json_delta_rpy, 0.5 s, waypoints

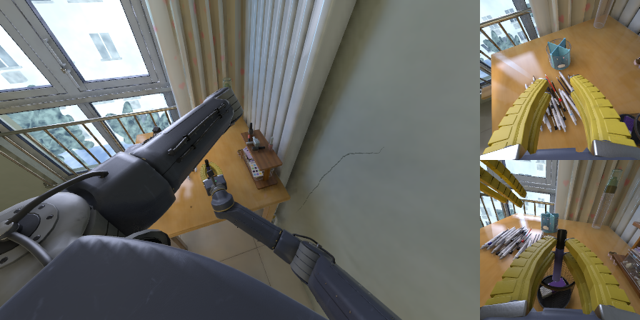R 480 404 125, 64 76 -7, 77 -64 0, 14. L 464 608 181, 74 34 -58, 42 -91 0, 37. Camera 91 35 734, 61 30 -74, 44 -90 0

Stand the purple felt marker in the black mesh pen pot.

{"right": {"position": {"x": 0.3, "y": 0.1, "z": -0.4}, "rotation": {"roll": -0.1, "pitch": 0.1, "yaw": 0.0}, "grip": 0.31}, "left": {"position": {"x": -0.1, "y": 0.1, "z": 0.0}, "grip": 0.33}}
